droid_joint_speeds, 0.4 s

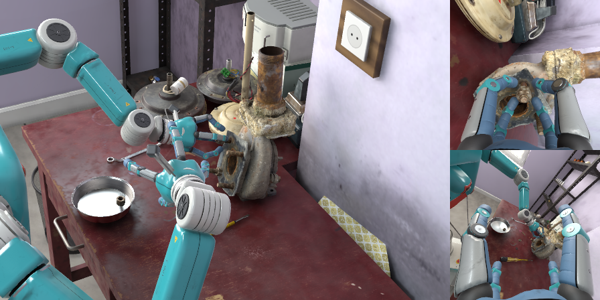R joints 32 54 22 117 -57 85 -102, 372 -269 377, 17 94 -29, 96 -23 -19, 126, tips 0 -73 123, 72 0 123, 0 72 123, -72 0 123. L joints 87 32 -100 85 1 -53 -30, 672 57 126, 93 -23 -29, 37 52 77, 35, tips 0 24 123, 25 0 123, 0 -25 123, -25 0 123. Torso joints 371. Camera -99 -1242 1227, 41 68 -60, 87 -49 5

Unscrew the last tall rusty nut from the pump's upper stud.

[0.01, 0.01, 0.00, 0.00, 0.00, 0.00, 0.01, 0.00, 0.000, 0.000, 0.000, 0.000, 0.000, 0.000, 0.000, 0.000, 0.000, 0.000, 0.000, 0.000, 0.54, -0.21, -0.80, 0.00, 0.14, 0.03, -1.22, 0.79, 0.000, -0.011, 0.001, -0.014, 0.000, -0.001, 0.000, 0.014, -0.001, 0.014, 0.000, 0.002, -0.004]
